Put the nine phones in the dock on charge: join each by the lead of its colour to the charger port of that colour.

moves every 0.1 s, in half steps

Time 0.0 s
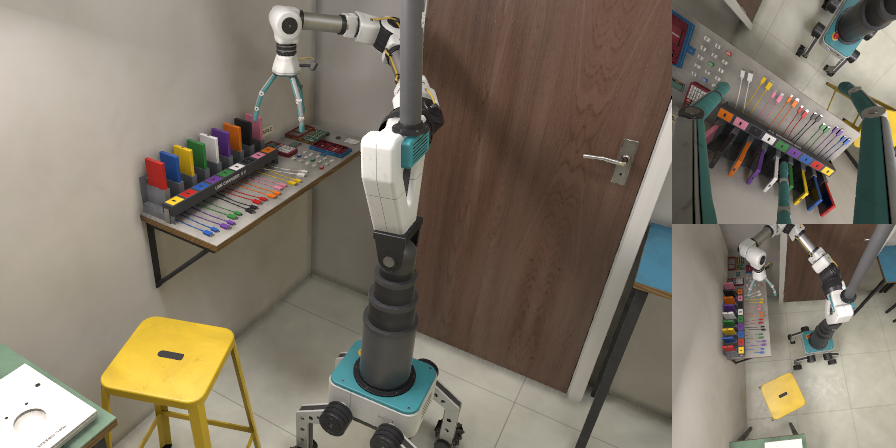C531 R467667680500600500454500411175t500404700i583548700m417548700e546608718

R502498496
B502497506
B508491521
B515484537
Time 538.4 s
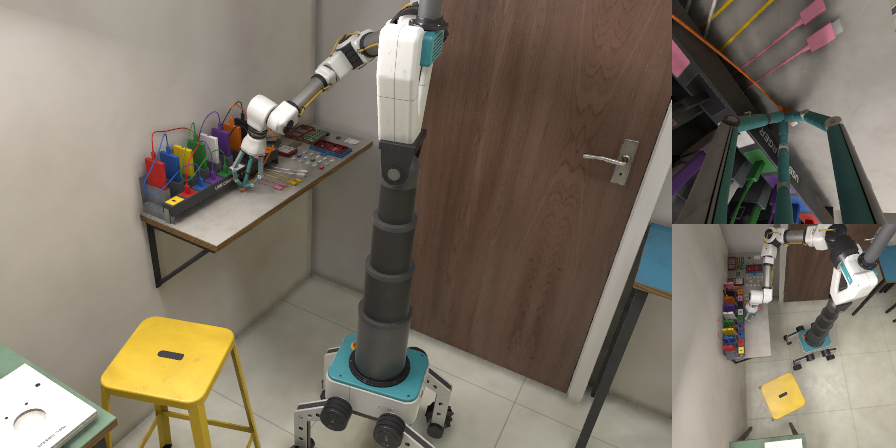C531 R431726680475596515497515401000t500495699i504503699m494503699e519621717

R531500475m506497498
R531496477
R522480483e506488508
R514462488
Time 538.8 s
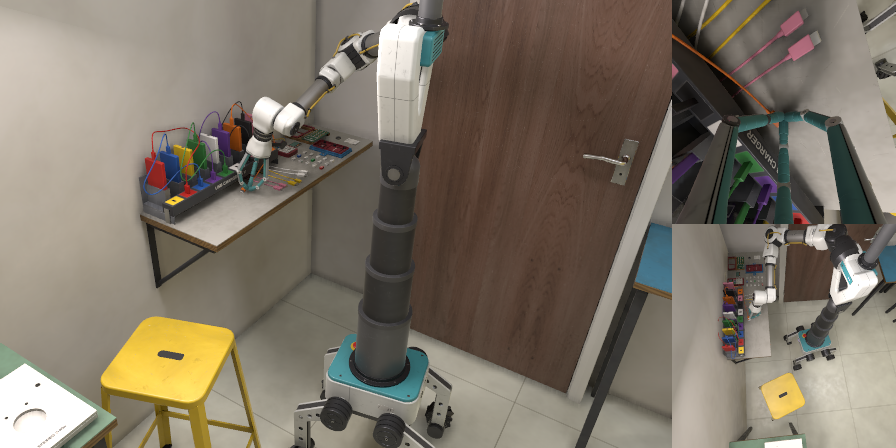C531 R436725676475596515497515401000t500495699i504504699m494503699e520621718

R506448492
R504450494
R502462498
R502480498
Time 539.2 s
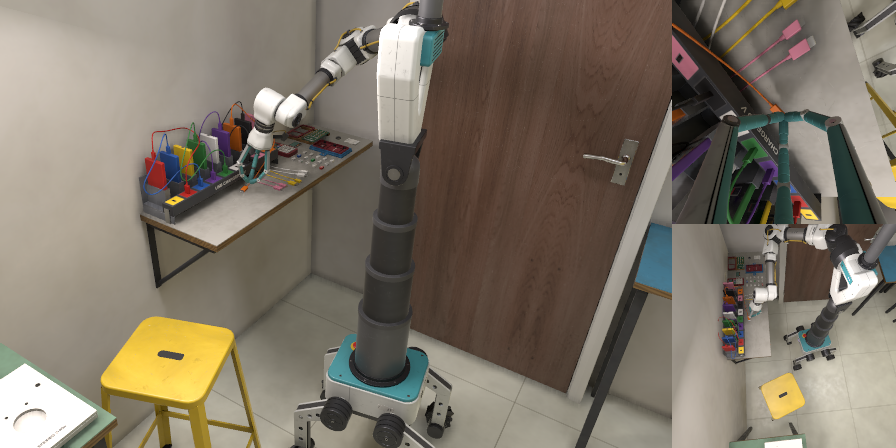C531 R437718675475596515497515401000t500495699i504504699m494503699e521618720

hold
hold
R498498498
R490508504
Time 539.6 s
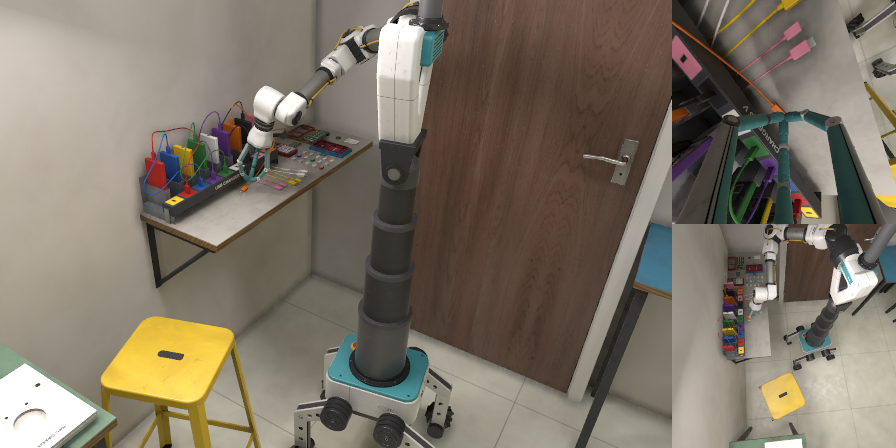C531 R437717676475596515497515401000t500495699i504504699m494503699e521617720

R478516511
R470526519
R467528521
R474528515
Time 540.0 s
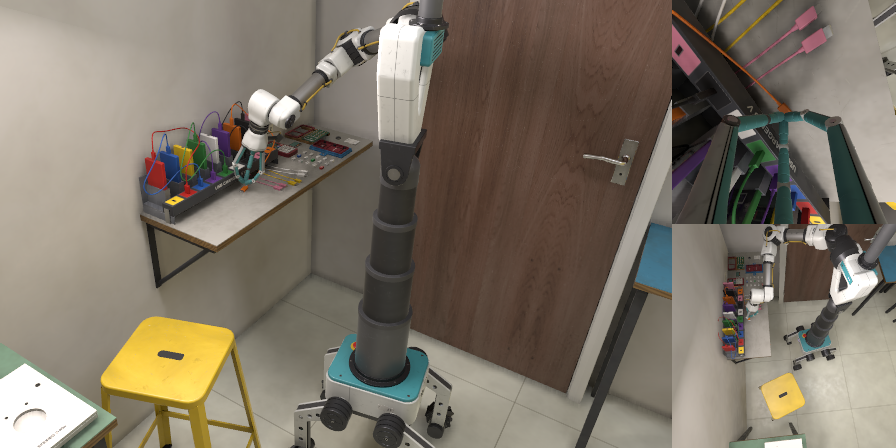C531 R432722679475596515497515401000t500495699i504504699m494503699e519618718

R482524510
R490522506
R496520502
R498514500
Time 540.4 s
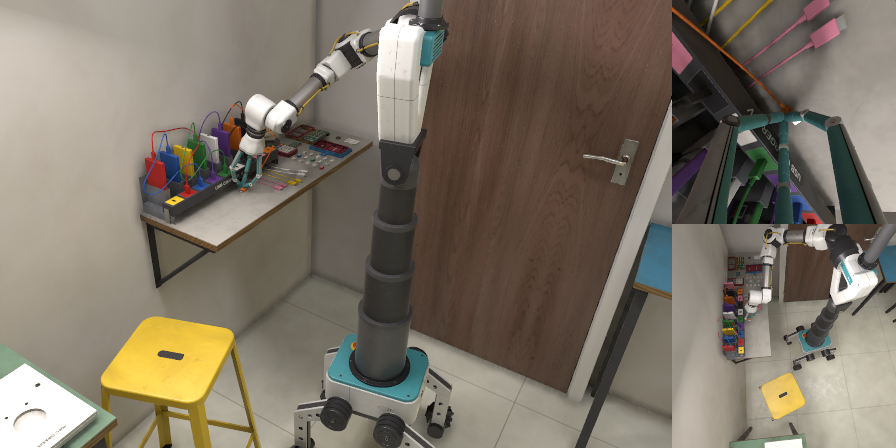C531 R430726680475596515497515401000t500495699i504504699m494503699e517620717

R500506498500500500500
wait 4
Ri497498499
hold
hold
R510502492t500506498i494496498m508496497
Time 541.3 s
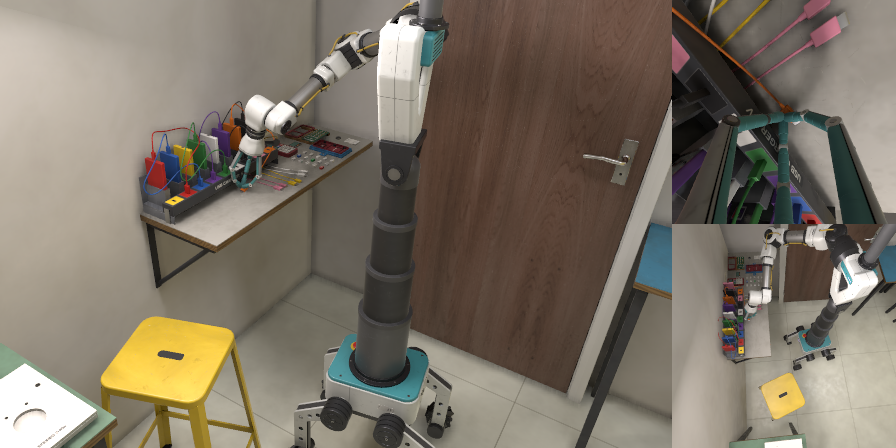C531 R430726680475596515497515401000t500495699i503503698m494502699e517621717

R518502484t500511496i488493495m514492494
R529502479t500514495i486491494m517491493
R531500475
R531500475i486491494
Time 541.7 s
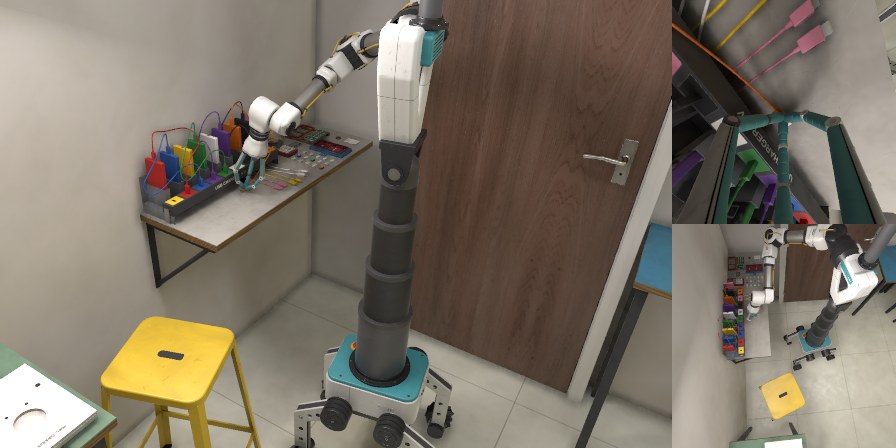C531 R434726677475596515497515401000t500496699i503503698m494502699e519621717

R529496477
R520480484
R510458492t500514495i485490493
R504448496
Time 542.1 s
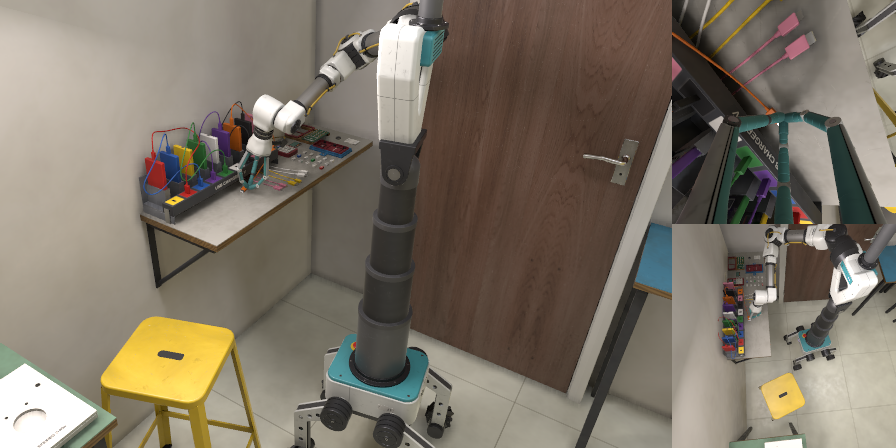C531 R436724675475596515497515401000t500496699i503504699m494502699e520621718

R502452498
R502466496e500478510
Rt500510497i490492496m513493495
Rt500504499i496496499m506497498
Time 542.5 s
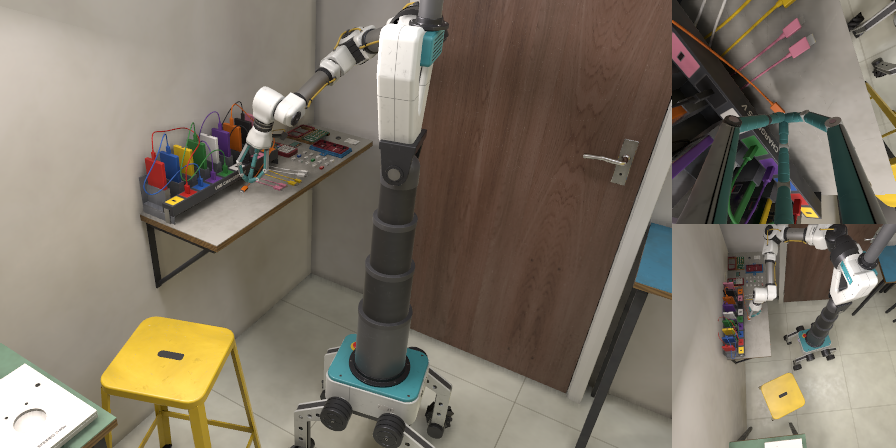C531 R437718675475596515497515401000t500496700i503504699m494503700e520618720

Ri496496499m506498498
Rt500504498i496496498
hold
R500498498504500498500t500502498i497497498m504498498
R498500500510500496500t500495500i504501500m498502499
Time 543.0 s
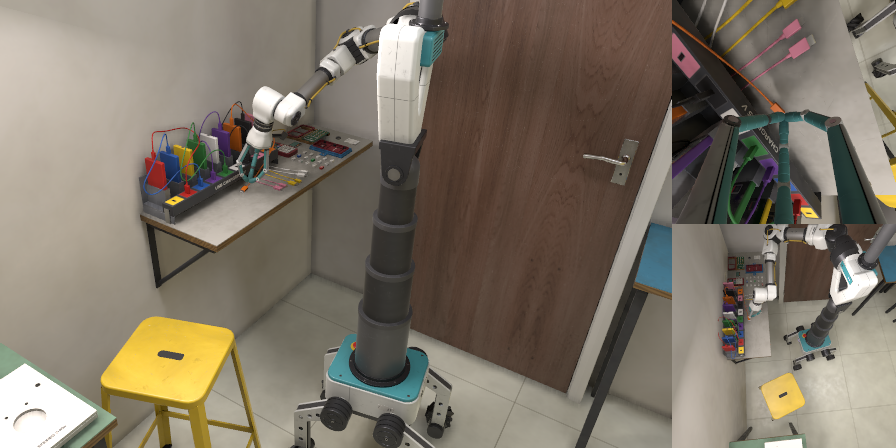C531 R437718675475596515497515401000t500495699i504504699m494503700e520617719

R496502502520500492500t500487500i511505500m491506499
R492504504530500491500t500485500i513507500m489507500
R492506504538500489500
R492508504542500487500t500496500
